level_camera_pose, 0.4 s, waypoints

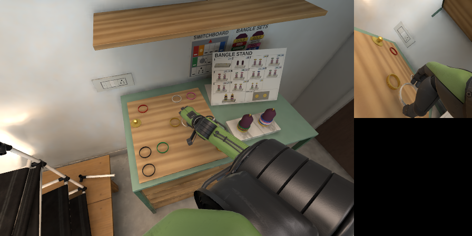R 52 660 482, 6 91 41, -58 -30 76, 54, tips 15 11 124, 21 80 125, 4 79 125, -13 73 121. Base. Head -37 53. Camera 748, 0 80 60, 100 0 0
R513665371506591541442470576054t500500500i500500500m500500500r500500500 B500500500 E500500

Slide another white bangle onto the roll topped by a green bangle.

R537662377503587550423471556039t499508500i500496500m500497499r500501500
